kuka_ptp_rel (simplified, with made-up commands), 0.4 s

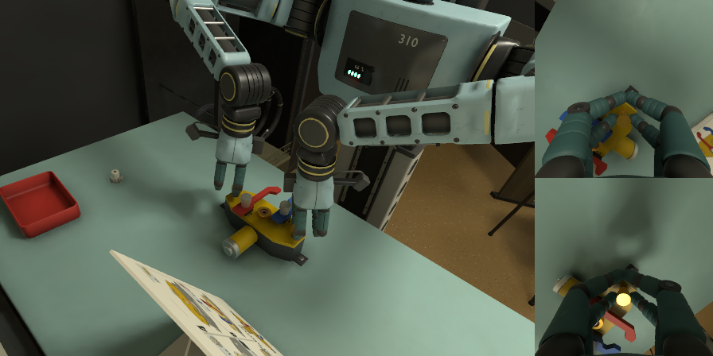R joints 106 39 -117 118 -91 72 37, 409 -133 76, 6 -6 -100, -77 -64 0, 0, tips 19 -6 128, 19 5 127, -19 15 130, -19 -16 131. L joints 108 20 -118 108 -77 69 120, 388 52 75, -5 7 -100, 77 64 0, 0, tips 19 9 128, 19 -3 126, -19 -16 131, -19 15 131. Torso joints 704. Base. Camera 796 229 524, -65 -45 -62, -64 76 12

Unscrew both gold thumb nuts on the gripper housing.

R: PTP_REL {A1 -0.50, A2 -0.14, A3 0.47, A4 -0.42, A5 2.25, A6 2.01, A7 31.16}
R: GRIP(28.5)
R: SET_thumb({thumb_x 0.0, thumb_y -17.5, thumb_z 4.3})
R: SET_index({index_x 0.0, index_y 21.3, index_z 6.9})
R: SET_middle({middle_x 0.0, middle_y 21.5, middle_z 8.0})
R: SET_ring({ring_x 0.0, ring_y -22.6, ring_z 7.5})
L: PTP_REL {A1 -0.87, A2 0.23, A3 0.68, A4 -0.15, A5 -3.63, A6 1.32, A7 -30.91}
L: GRIP(28.5)
L: SET_thumb({thumb_x 0.0, thumb_y 13.4, thumb_z 3.4})
L: SET_index({index_x 0.0, index_y -19.7, index_z 6.1})
L: SET_middle({middle_x 0.0, middle_y -20.4, middle_z 6.6})
L: SET_ring({ring_x 0.0, ring_y 21.0, ring_z 6.5})
